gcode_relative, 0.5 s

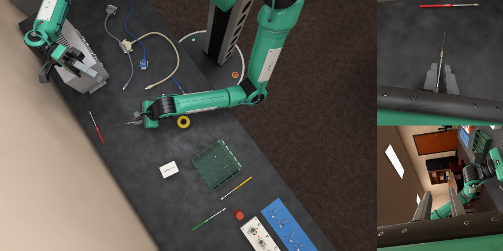R 605 -23 313, -22 97 -4, 5 -3 -100, 32. L 629 88 26, 56 -42 -72, -62 -79 -1, 12. Camera 595 371 951, -11 -11 -99, -68 74 0

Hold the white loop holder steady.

T1 G91 G1 X-0.3 Y0.1 Z0.2
T2 G91 G1 X1.8 Y-1.9 Z-11.1
